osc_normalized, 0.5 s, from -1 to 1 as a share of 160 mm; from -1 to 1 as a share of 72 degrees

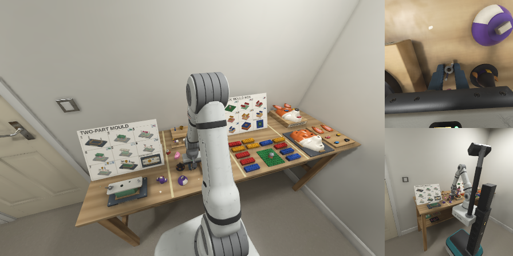R 440 -54 14, 0 1 -100, 16 99 1, 20. Base. Camera 3 118 715, 72 -29 -63, -37 -93 0

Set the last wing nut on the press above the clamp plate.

[-0.001, 0.004, 0.044, 0.000, 0.000, 0.004, 0.88, 0.000, 0.000, 0.000]
